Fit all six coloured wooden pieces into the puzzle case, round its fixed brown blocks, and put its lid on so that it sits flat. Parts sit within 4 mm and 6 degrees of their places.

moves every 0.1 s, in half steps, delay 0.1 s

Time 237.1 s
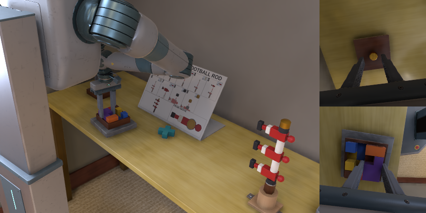C528 R445689571500600500420500439049e521611535 L423686655500600499569500428049e353577631

hold
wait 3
R500494497
R500476497
R505458496500502500500
R527440492500510500500
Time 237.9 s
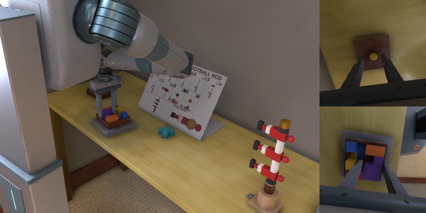C528 R445688571500600500420500439059e521610535 L423686655500600499569500428049e353577631

R555434486500518500538
R590444480500532500500
R615462473500544500500
R630480470500552500500
R636492471500554500500
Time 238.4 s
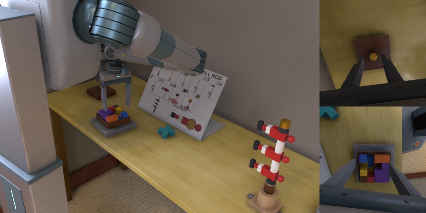C528 R459677568499600500411500455097e533605530 L423686655500600499569500428049e353577631

R637496469499554498500
R636498468499554498500
R636502468499554498500
R636508468500554500500
R633518470500554500500
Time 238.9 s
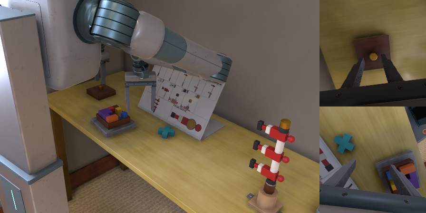C528 R487677563500600500400500491097e551604512 L423686655500600499569500428049e353577631

R627528472500552500500e555494406
R609538475499546498500e539498423
R590546480500536497500
R565544483500522497500
R545538486502512499500
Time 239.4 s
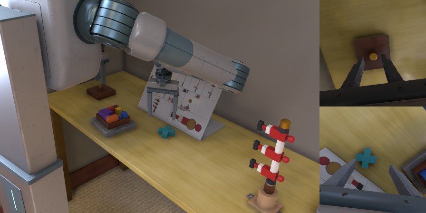C528 R509684558500600500403500523097e562603494 L424686655500600499569500428049e353577631

R526522491
hold
R505504496
hold
hold
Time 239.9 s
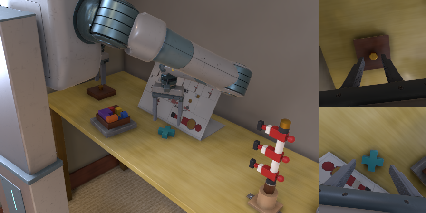C528 R514688557500600500404500527097e563605489 L423686655500600499569500428049e353577631

hold
R499512498
R499528498
R499544498
R502550499
R502544499
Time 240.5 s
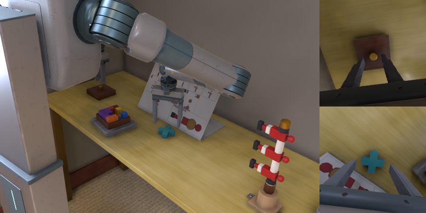C528 R514692557500600500404500527097e562607489 L423686655500600499569500428049e353577631

R500536497
R499522498
R499512498
hold
hold
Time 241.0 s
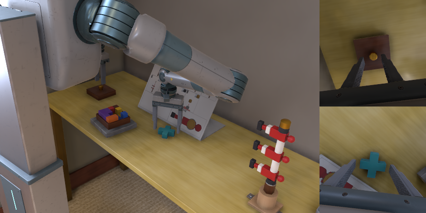C528 R514699557500600500404500527097e560610488 L424686655500600499569500428049e353577631

hold
R500500497500500500460
R500498497500500500460
R500498497500500500460
R500498497500500500490
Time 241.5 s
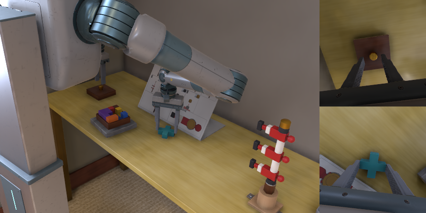C528 R514699557500600500404500527073e560610488 L423686655500600499569500428049e353577631

R500488497500500500490
R500468497500500500490
R499438498
R497408500500502500500
R482390503500510500500e518454521
R459386508500520500500
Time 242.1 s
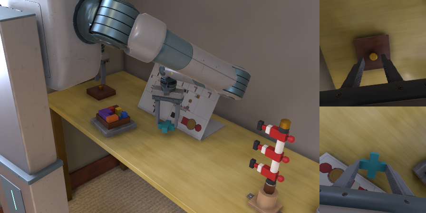C528 R513689557500600500404500527073e562607489 L424686655500600499569500428049e353577631

R429402519500532500500
R401428525498538501500
R380458530498542501500
R370478533500542500500
R365492534500542500500
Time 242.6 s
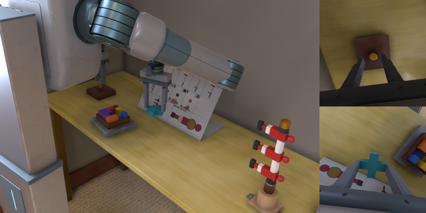C528 R497674562500600500412500548073e559604499 L423686655500600499569500428049e353577631

R364496535500544500500
R365498534501544502500
R365502534501542502500
R376506531503538500500e399536569
R390516527502530499500
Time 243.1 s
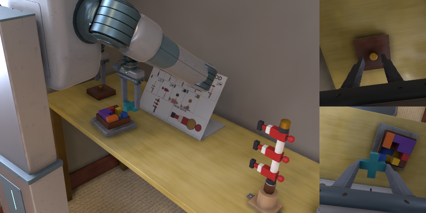C528 R470673569500600500431500572073e540614517 L423686655500600499569500428049e353577631

R416522521502520499500
R444530512
R469526506501506502500
hold
hold
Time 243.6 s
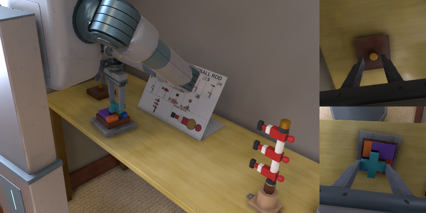C528 R456678573500600500440500580073e526619525 L423686655500600499569500428049e353577631

hold
hold
R499502498
R498506497
R498514497
R499520496
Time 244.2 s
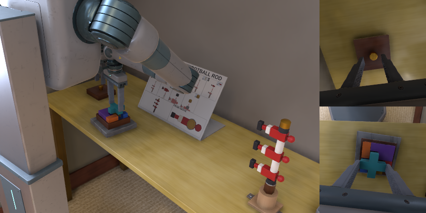C528 R456680573500600500440500580073e525620524 L423686655500600499569500428049e353577631

R500524497
R500524497
R500522497
R500516497
hold
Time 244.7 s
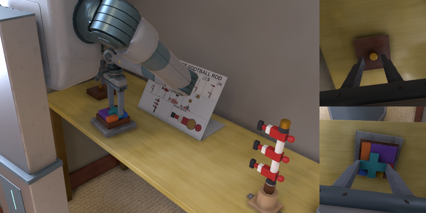C528 R455684573500600500440500580073e524622523 L423686655500600499569500428049e353577631

R500504497
hold
hold
hold
R500498497500500500510
hold
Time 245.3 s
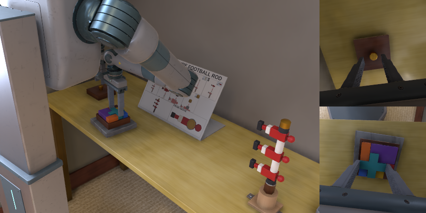C528 R455686573500600500440500580073e524623523 L423686655500600499569500428049e353577631

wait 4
R502496499
hold
hold
R500498497
hold
hold
